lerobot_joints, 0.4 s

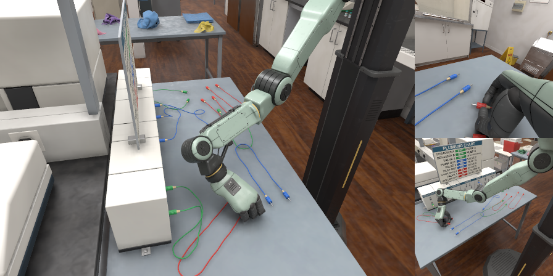R joints -34 41 42 38 -100 -78, 453 401 -3, -32 -20 -93, -51 86 -1, 2, tips 23 40 128, 24 69 130, 8 53 89, -13 49 80. Torso joints 696. Base. Camera 685 953 680, -15 -80 -58, -98 18 0
{"j1.pos": -33.7, "j2.pos": 41.0, "j3.pos": 42.4, "j4.pos": 38.5, "j5.pos": -100.3, "j6.pos": -78.1, "grip.pos": 2, "thumb_x.pos": 22.9, "thumb_y.pos": 39.9, "thumb_z.pos": 127.9, "index_x.pos": 24.4, "index_y.pos": 69.3, "index_z.pos": 130.1, "middle_x.pos": 8.0, "middle_y.pos": 52.8, "middle_z.pos": 89.1, "ring_x.pos": -13.3, "ring_y.pos": 48.6, "ring_z.pos": 79.5, "t1.pos": 696.3, "forward.pos": 0.0, "left.pos": 0.0, "turn_left.pos": 0.0}

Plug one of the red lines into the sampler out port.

{"j1.pos": -33.7, "j2.pos": 41.1, "j3.pos": 42.0, "j4.pos": 38.4, "j5.pos": -100.2, "j6.pos": -78.2, "grip.pos": 0, "thumb_x.pos": 23.0, "thumb_y.pos": 47.2, "thumb_z.pos": 125.8, "index_x.pos": 25.8, "index_y.pos": 62.6, "index_z.pos": 127.8, "middle_x.pos": 8.0, "middle_y.pos": 53.0, "middle_z.pos": 82.2, "ring_x.pos": -13.3, "ring_y.pos": 48.6, "ring_z.pos": 73.6, "t1.pos": 696.2, "forward.pos": 0.0, "left.pos": 0.0, "turn_left.pos": 0.0}
